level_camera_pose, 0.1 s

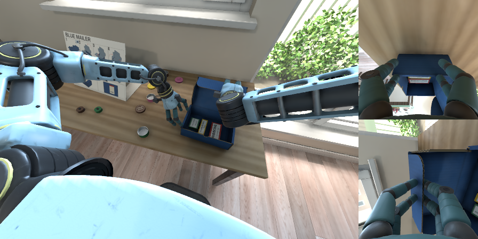R 197 326 367, 30 47 83, -16 89 -44, 0, tips 19 -8 129, 19 7 131, -19 8 131, -19 -9 131. L 8 460 340, 41 90 -15, 33 0 94, 77, tips 19 47 131, 19 -47 131, -19 -48 131, -19 47 131. Base. Head 20 55. Camera 535, 0 82 57, 100 0 0
R549582342530547583484589456000t500500500i500500500m500500500r500500500 L502615335541590485533500594077t500500500i500500500m500500500r500500500 B500500500 E500500

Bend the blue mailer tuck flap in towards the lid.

R548577340529551581483586452005t500496500i500504499m500504499r500496500 L502618335540591486534500594078i500499500m500507501r500492501
